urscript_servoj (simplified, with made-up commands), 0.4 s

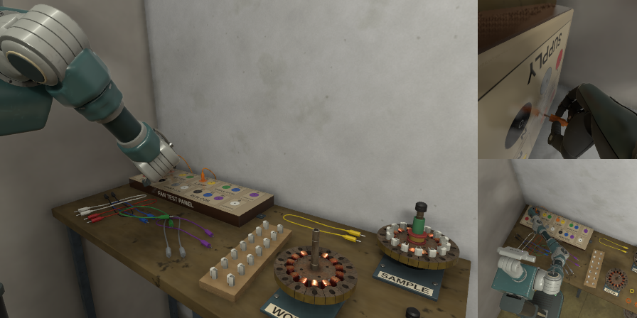R joints 40 0 -63 57 -18 -22 -14, 683 158 63, 88 -15 -46, 16 99 -1, 1, tips 18 34 106, 19 56 108, 6 45 63, -10 43 56, -22 42 51. Torso joints 839. Base. Camera -244 -690 439, 84 47 -28, 48 -88 -3
servoj([0.7050, -0.0015, -1.0999, 0.9989, -0.3193, -0.3796, -0.2443])
rq_move(251)
set_thumb([0.018, 0.034, 0.106])
set_index([0.019, 0.056, 0.108])
set_middle([0.006, 0.045, 0.063])
set_ring([-0.010, 0.043, 0.056])
set_little([-0.022, 0.042, 0.051])
set_torso([0.839])
set_base([0.000, 0.000, 0.0000])

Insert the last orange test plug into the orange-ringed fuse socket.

servoj([0.7338, 0.0066, -1.1401, 0.9900, -0.2175, -0.3900, -0.2615])
rq_move(255)
set_thumb([0.018, 0.043, 0.102])
set_index([0.020, 0.046, 0.102])
set_little([-0.022, 0.042, 0.052])
set_base([0.000, 0.000, -0.0001])
